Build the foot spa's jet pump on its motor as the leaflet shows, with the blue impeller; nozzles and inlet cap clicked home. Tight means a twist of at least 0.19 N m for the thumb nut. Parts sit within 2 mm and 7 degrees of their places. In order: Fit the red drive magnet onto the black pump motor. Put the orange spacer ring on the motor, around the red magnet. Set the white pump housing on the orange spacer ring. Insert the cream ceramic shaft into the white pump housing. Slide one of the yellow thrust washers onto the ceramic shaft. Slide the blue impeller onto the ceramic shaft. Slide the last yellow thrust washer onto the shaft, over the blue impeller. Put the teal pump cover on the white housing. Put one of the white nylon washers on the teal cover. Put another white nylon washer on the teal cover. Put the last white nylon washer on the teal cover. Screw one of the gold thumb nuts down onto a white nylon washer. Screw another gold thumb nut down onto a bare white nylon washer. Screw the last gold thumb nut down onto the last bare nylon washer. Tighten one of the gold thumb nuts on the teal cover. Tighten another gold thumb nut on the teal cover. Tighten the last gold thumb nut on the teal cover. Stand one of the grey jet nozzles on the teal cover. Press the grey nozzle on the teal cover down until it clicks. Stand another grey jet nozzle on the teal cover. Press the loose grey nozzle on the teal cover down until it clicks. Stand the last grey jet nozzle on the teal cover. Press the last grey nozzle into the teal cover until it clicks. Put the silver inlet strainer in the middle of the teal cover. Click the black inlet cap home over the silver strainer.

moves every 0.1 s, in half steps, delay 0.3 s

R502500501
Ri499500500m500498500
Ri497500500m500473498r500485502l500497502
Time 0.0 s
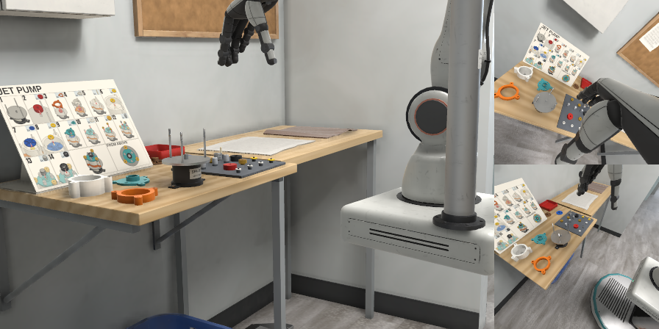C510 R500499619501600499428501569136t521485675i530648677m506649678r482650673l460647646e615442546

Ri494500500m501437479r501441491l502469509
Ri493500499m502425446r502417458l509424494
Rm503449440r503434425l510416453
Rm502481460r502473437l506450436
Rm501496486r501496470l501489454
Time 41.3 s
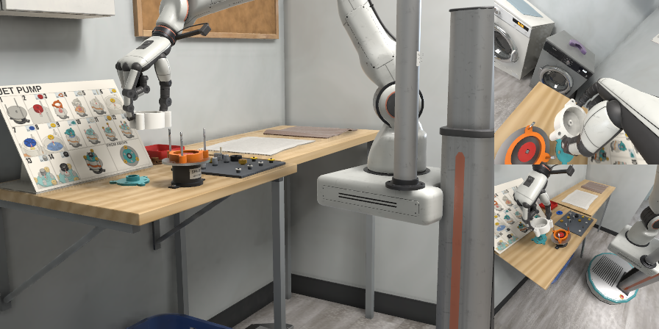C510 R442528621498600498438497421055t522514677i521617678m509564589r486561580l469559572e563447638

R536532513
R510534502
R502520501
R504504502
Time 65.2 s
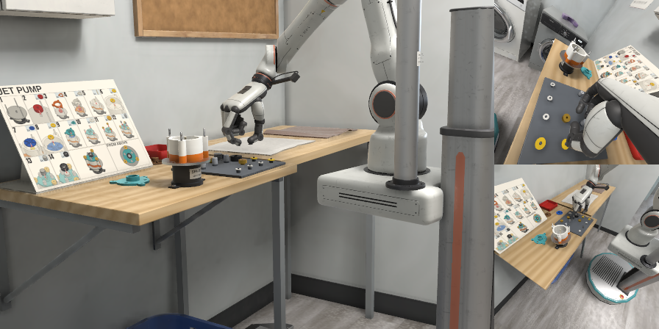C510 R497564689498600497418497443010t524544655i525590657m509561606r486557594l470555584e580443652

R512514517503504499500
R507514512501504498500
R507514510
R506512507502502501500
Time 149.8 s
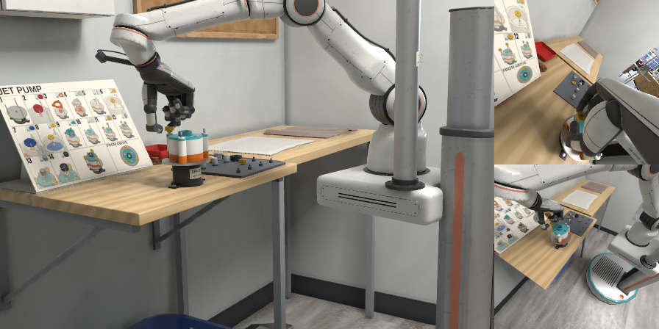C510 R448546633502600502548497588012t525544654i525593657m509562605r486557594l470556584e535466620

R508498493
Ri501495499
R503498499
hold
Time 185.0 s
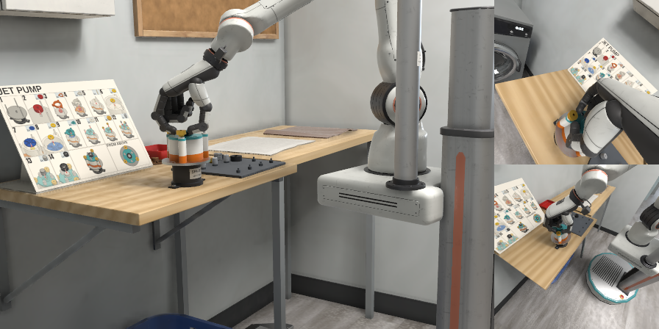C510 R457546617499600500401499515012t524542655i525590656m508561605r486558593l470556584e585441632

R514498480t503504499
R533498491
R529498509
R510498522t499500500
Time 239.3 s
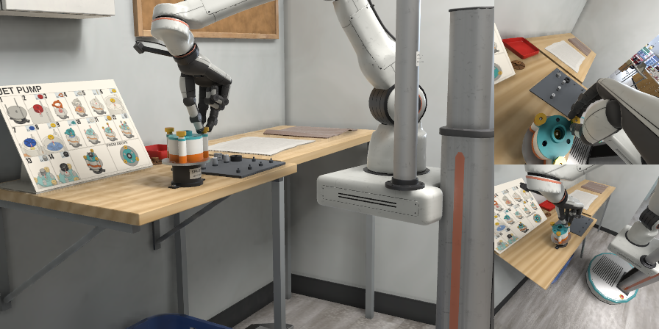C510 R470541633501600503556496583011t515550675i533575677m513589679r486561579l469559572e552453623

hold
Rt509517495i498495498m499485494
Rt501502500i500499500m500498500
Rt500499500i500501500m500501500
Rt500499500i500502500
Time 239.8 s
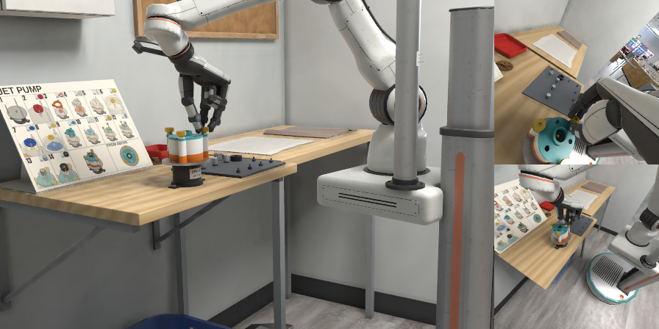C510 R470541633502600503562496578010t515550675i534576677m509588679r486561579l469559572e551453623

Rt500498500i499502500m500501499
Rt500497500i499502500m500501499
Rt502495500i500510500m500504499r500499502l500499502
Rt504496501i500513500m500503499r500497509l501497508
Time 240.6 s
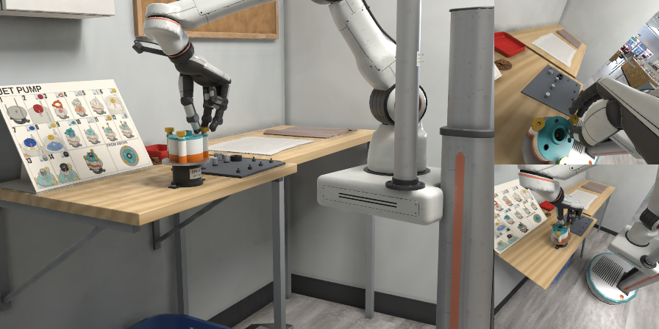C510 R471541632502600502563497578028t519543676i534592678m509594678r486559586l469557578e551453623

Rt501500500i500496500r500500503l501500503
Rr500501502
R501488503500498500500r500501502l500501502
R496466503502496501500
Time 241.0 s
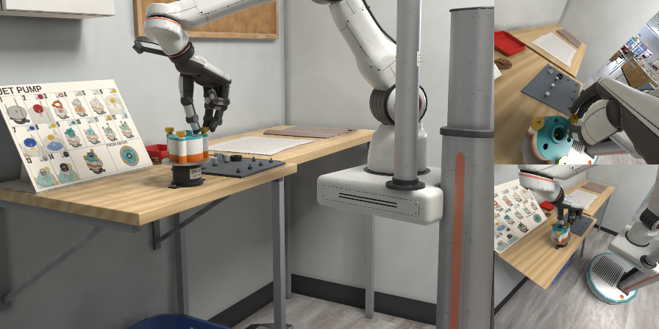C510 R471541632502600502562497578026t521543676i533591678m509590678r486556591l470555582e551453623

R492458503504484502500
R488472501502460501500
R488488501502442501500
R488492501501438503500
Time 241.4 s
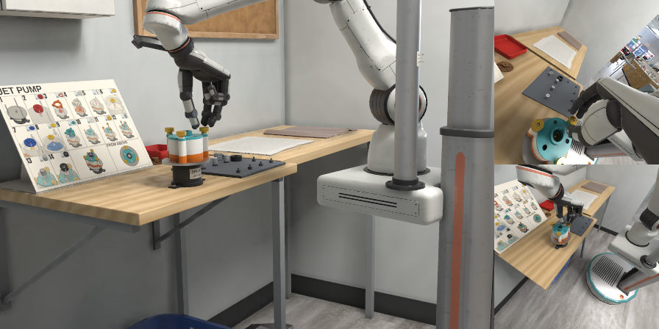C510 R469535632502600503558496582025t521543676i533590678m509590678r486557593l470555584e552452623

R487494500499436502500
R486494502500436500500
R487496500501436503500
R487494500501436503500
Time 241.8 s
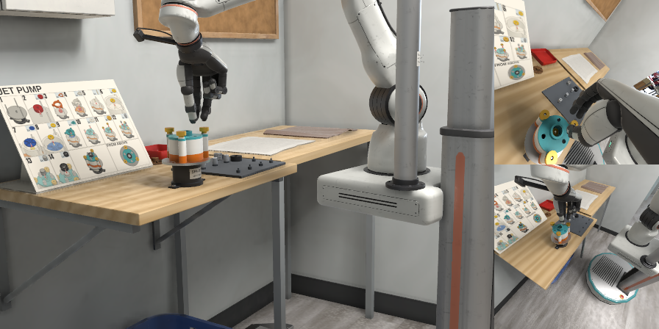C510 R466534632500600503515497599025t521543676i533590678m509590678r486557593l470555584e563447624

R488494501499436502500
R488494503499436502500
R488496503498436504500
R486496502498436504500
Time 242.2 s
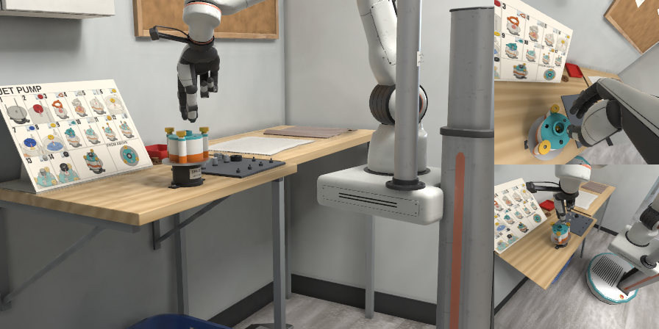C510 R462533633500600503467497594025t521543676i533590678m509590678r486557593l470555584e575443627

R486494502499436502500
R488494503499436502500
R488496503498440504500
R489496504498446504500
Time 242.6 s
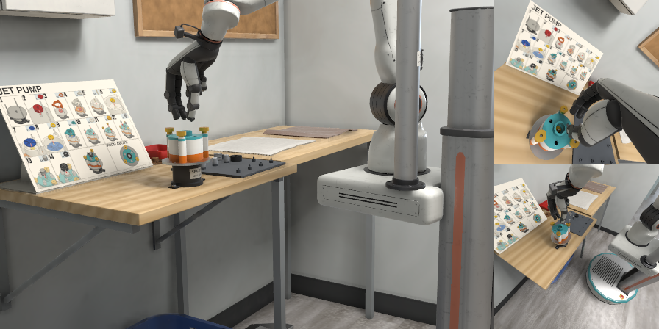C510 R459533633499600502426498567025t521543676i533590678m509590678r486557593l470555584e585441631

R489496504498450504500
R491496505498454504500
R491496505497458501500
R491496505497462501500
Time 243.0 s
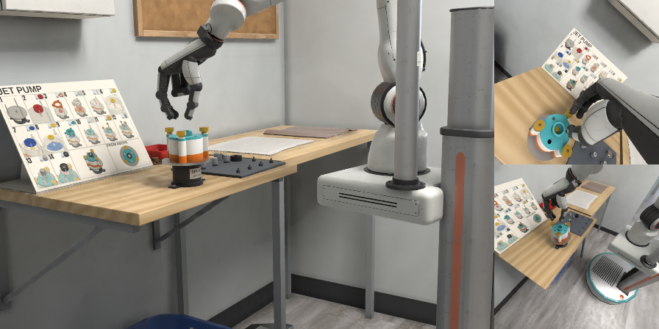C510 R456533633498600501405498530025t521543676i533590678m509590678r486557593l470555584e589440633

R491496505497460501500
R491498505497462501500
R491496505497462501500
R492498503497458501500
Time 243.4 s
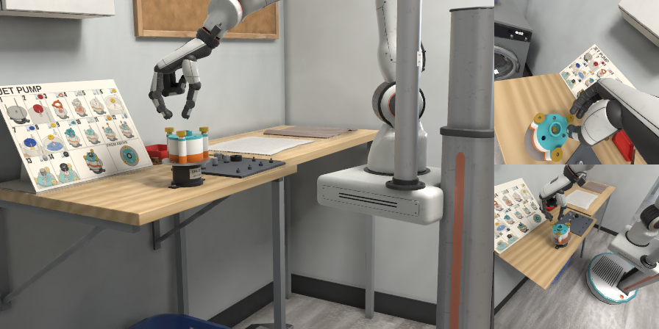C510 R454532633499600500400499498025t521543676i533590678m509590678r486557593l470555584e587440634

R490496502497454501500
R488500503497452501500
R488518503497454501500
R490538502498460499500
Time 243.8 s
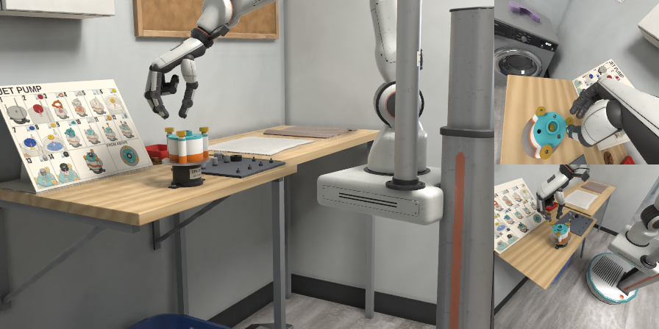C510 R451532633498600499406498466025t521543676i533590678m509590678r486557593l470555584e580441636

R495542502498476499500
R501534503
R504518502
R504508500
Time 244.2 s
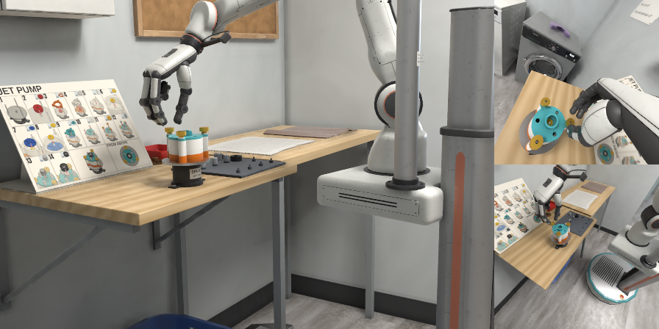C510 R448538634499600499419498441025t521543676i533590678m509590678r486557593l470555584e570444639

hold
R502498501
hold
hold
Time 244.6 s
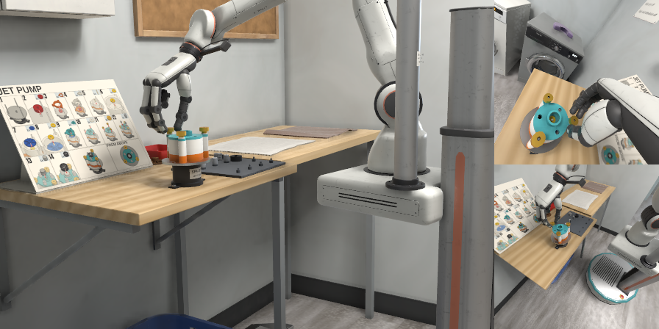C510 R449541634499600498419498441025t521543676i533590678m509590678r486557593l470555584e569444639

Rt500502500i500499500m500497500
Rt500504500i500496500m500494500
Rt500504500
Rt500499500i500496500m500494500
Ri500496501m500499500
R502498501500502500500i500496500
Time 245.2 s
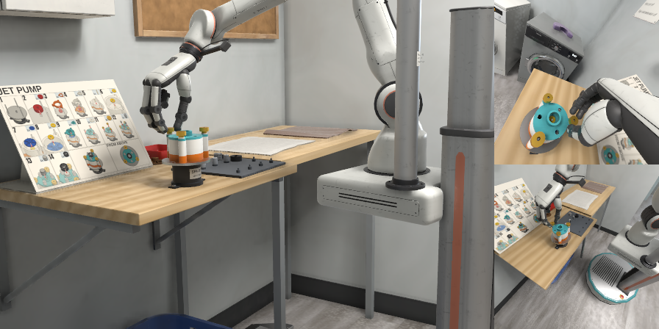C510 R449541634499600498419498441020t521545677i533587678m509586678r486557593l470555584e569444639

R504498502500514500500i500494500
R504498500500528500500t501507498i500496498m499495498
R504498500500536500500t502519495i498491497m499490496r500501497l500501497
R503498499502536501500t503529490i497486494m499484493r500500496l501501496
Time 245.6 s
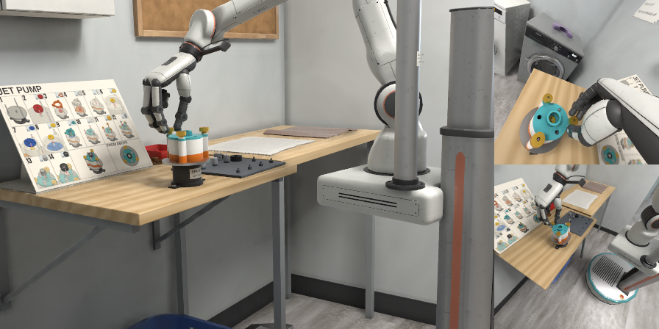C510 R448541634499600498418498443019t521543677i533583679m509585679r486557593l470555584e570444639

R503498499502536501500t504533487i497483493m499482491r500500496
R503496499501538503500r500500496l501501497
R503496499501536503500t505532488m499482492r500500496l501501497
R503496499502534501500t506532488i496484494r500501496l500501497
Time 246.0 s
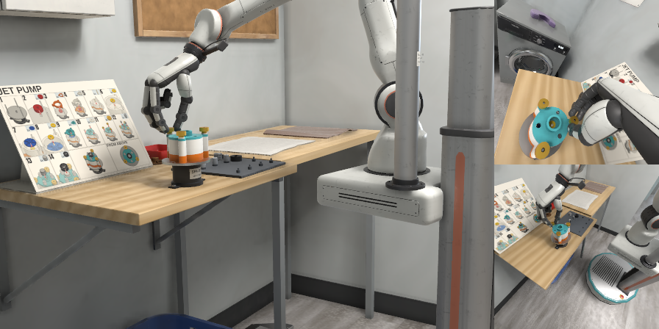C510 R449541634499600498406498466013t520548676i534581678m509583678r486557590l470556581e576442636

R503496499503536499500r500501496l500501497
R503498499502538501500
R503498499502536501500t507532488m499481491r499501496l500501497
R503498499501536498500
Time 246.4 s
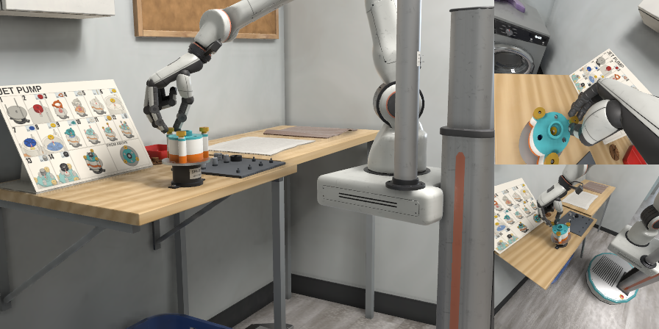C510 R449541634498600499400498494011t519549675i534580677m509583678r486558585l470558577e580442634

R503498499501536498500t508532488r499501497l500501497
R503498499502536501500
R501496498502536501500r500502499
R501496498503536499500
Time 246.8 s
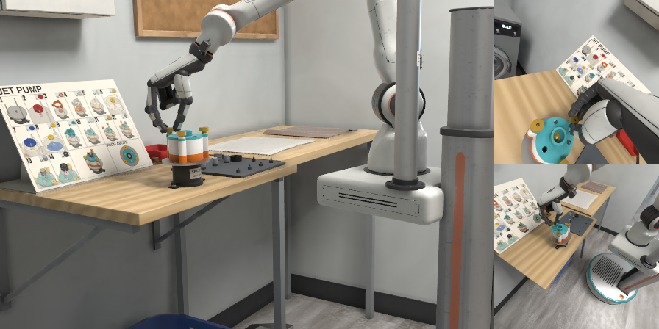C510 R449541634498600499403499522011t519549675i534580678m509583678r486559581l469559574e580441633

R501496498503536499500
R501496498501536498500
R501496498501538498500
R503496499500538500500t510532487r499501499
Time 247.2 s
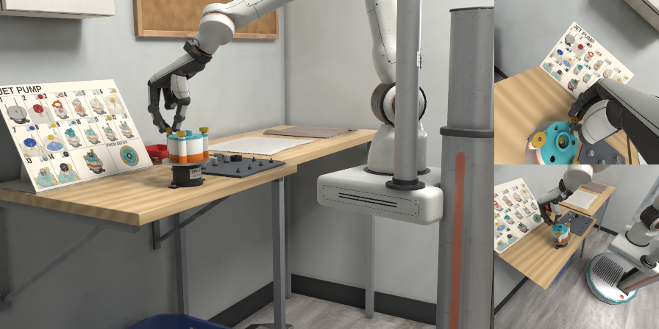C510 R449541634498600501412498548011t519549675i534580678m509583678r486560580l469560572e578442631

R503496499500536500500
R501496498501536498500
R501496498501538498500
R501496498501538498500
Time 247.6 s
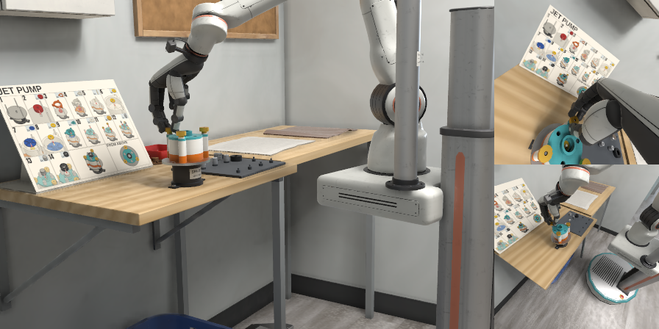C510 R449541634498600501429498571011t518549675i534580678m509583678r485561579l469560572e573443629

R501496498501536498500
R501496498501536498500t512532488i496484493m499480490
R501496498498538499500
R501496498498538499500
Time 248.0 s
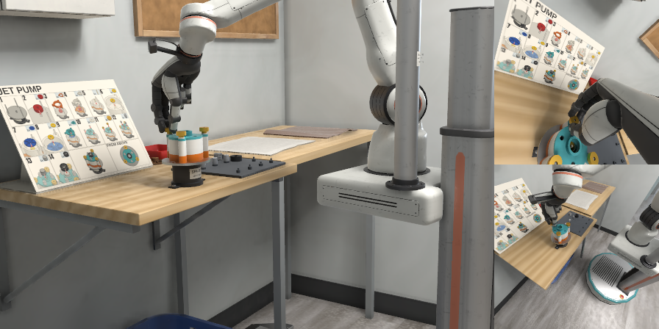C510 R449541634499600502451497587011t518549675i534579678m509583678r485561579l469560572e565446626

R502496496499538497500
R502496496501538498500
R501496498500538500500t514532487m498479489
R501496498498538499500
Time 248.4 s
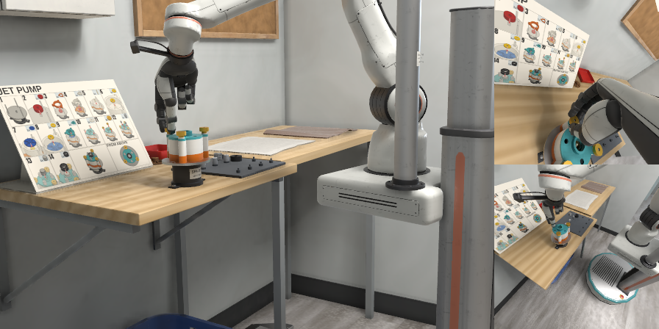C510 R448541634499600502477498597011t517549675i534579677m510584679r485561579l469560572e557450624

R503496499498538499500
R504496497498538499500t516532488m498478489
R504496497498538499500
R502496496499536497500
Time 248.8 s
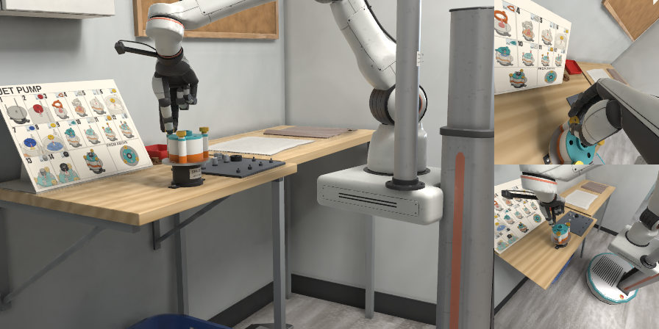C510 R448541634500600503505497600011t517549675i534579677m509584679r485561579l469560572e549455622

R504496497499524497500
R504496497498510499500t517532488
hold
hold
